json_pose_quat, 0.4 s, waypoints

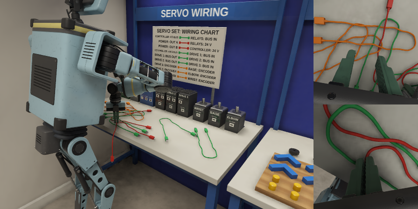R 215 -46 23, -4 -4 -100, 79 -61 -1, 3. L 393 67 194, 27 -14 -95, -47 -88 0, 34. Base. Camera -543 -988 566, 73 60 -34, 64 -77 2
{"right": {"position": [0.215, -0.046, 0.023], "rotation": [0.010, 0.898, 0.440, -0.028], "gripper": 0.003}, "left": {"position": [0.393, 0.067, 0.194], "rotation": [0.037, 0.959, -0.241, 0.148], "gripper": 0.034}, "base": [0.000, 0.000, 0.000]}

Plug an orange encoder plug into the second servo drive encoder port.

{"right": {"position": [0.210, -0.110, 0.161], "rotation": [0.028, 0.959, 0.251, -0.127], "gripper": 0.000}, "left": {"position": [0.393, 0.066, 0.194]}}
